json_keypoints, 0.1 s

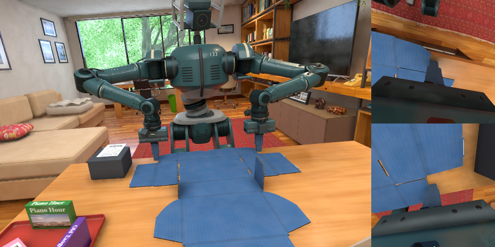R 335 -223 12, 1 -1 -100, 0 -100 1, 0. L 334 197 12, 1 0 -100, 0 100 0, 0. Base. Camera 1118 -108 377, -96 2 -29, 4 100 -7
{"right": {"points": [334.3, -222.2, 132.1, 335.3, -213.0, 12.1, 335.4, -233.0, 12.2]}, "left": {"points": [333.3, 196.8, 132.1, 334.0, 206.6, 12.1, 334.1, 186.6, 12.1]}, "base": [0.0, 0.0, 0.000]}

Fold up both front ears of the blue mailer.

{"right": {"points": [334.0, -216.5, 134.1, 335.1, -206.5, 14.1, 335.1, -226.5, 14.1]}, "left": {"points": [332.9, 194.3, 132.2, 334.0, 203.4, 12.1, 334.0, 183.4, 12.3]}, "base": [-0.1, 0.2, 0.000]}
